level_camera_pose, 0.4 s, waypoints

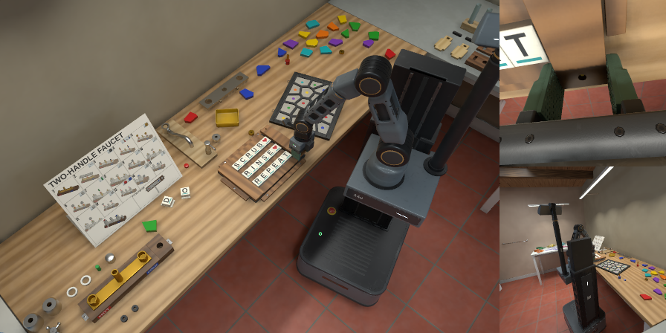R 188 1376 1033, 0 100 0, 68 0 73, 46. Base. Camera 1419, -1 82 57, 100 1 0
R547844508500600500568500573046 B500500500

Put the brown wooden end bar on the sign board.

R547846508500600500568500573034
